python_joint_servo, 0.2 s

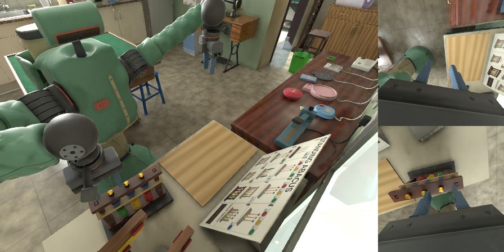R joints 134 63 -115 127 -66 91 79, 567 -296 216, 0 0 -100, -32 -95 0, 50. L joints 141 61 -110 126 124 -97 122, 527 280 312, 0 0 -100, 86 -51 0, 44. Torso joints 449. Camera 876 -355 675, -41 58 -70, 81 58 0
right.servo_j([2.346, 1.100, -2.001, 2.211, -1.148, 1.594, 1.372])
right.gripper.move(0.050)
left.servo_j([2.468, 1.072, -1.921, 2.191, 2.159, -1.701, 2.125])
left.gripper.move(0.044)
torso.move(0.449)

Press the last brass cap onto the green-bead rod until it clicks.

right.servo_j([2.408, 1.087, -1.969, 2.195, -1.070, 1.649, 1.380])
left.servo_j([2.470, 1.072, -1.920, 2.190, 2.160, -1.702, 2.125])
torso.move(0.448)
